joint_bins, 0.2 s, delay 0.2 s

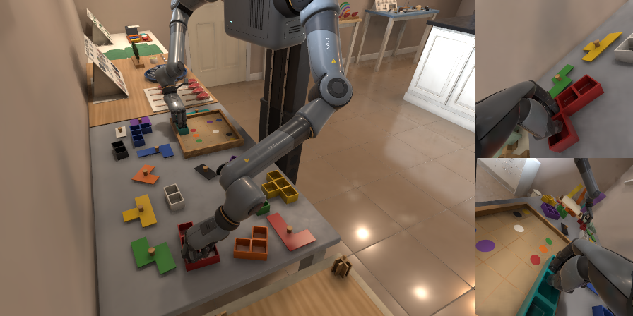R joints 0 73 -53 120 78 -25 -52, 315 -216 49, 2 5 -100, 24 97 5, 0, tips 16 39 124, 24 56 124, 6 55 125, -13 42 57. L joints 18 42 -29 66 67 -31 -24, 604 378 32, 7 -4 -100, -93 35 -8, 14, tips 17 -32 124, 25 -62 125, 6 -62 124, -13 -40 67. Torso joints 888. Base. Camera 801 772 674, -50 -62 -61, -77 63 0

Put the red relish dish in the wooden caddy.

128 128 128 128 128 128 128 11 128 127 128 128 130 128 128 129 128 128 128 128 128 128 128 128 128 128 128 0 128 125 128 128 131 128 128 131 128 128 128 128 128 128 128 128
